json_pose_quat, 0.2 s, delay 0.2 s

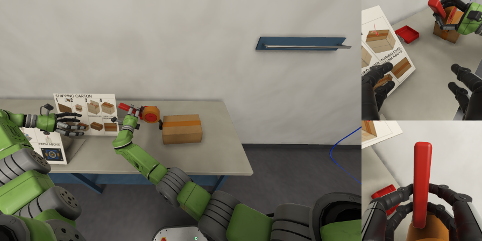R 705 255 237, 100 3 0, 1 -52 86, 15, tips 19 -16 145, 18 15 145, -18 12 145, -18 -18 146. L 596 516 243, 46 -64 -61, -81 -59 0, 100, tips 18 58 147, 18 -58 146, -18 -58 147, -18 58 147. Base. Head -3 44. Camera 117 1 708, 72 -4 -70, -5 -100 0
{"right": {"position": [0.705, 0.255, 0.237], "rotation": [0.339, 0.612, 0.355, 0.620], "gripper": 0.015, "thumb": [0.019, -0.016, 0.145], "index": [0.018, 0.015, 0.145], "middle": [-0.018, 0.012, 0.145], "ring": [-0.018, -0.018, 0.146]}, "left": {"position": [0.596, 0.516, 0.243], "rotation": [0.201, 0.800, -0.408, 0.391], "gripper": 0.100, "thumb": [0.018, 0.058, 0.147], "index": [0.018, -0.058, 0.146], "middle": [-0.018, -0.058, 0.147], "ring": [-0.018, 0.058, 0.147]}, "base": [0.000, 0.000, 0.000], "head": [-0.054, 0.767]}

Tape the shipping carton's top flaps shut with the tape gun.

{"right": {"position": [0.706, 0.249, 0.224], "rotation": [0.343, 0.613, 0.353, 0.618], "gripper": 0.000, "thumb": [0.018, 0.018, 0.125], "index": [0.018, -0.028, 0.115], "middle": [-0.018, -0.027, 0.118], "ring": [-0.018, 0.027, 0.117]}, "left": {"position": [0.596, 0.515, 0.243]}}
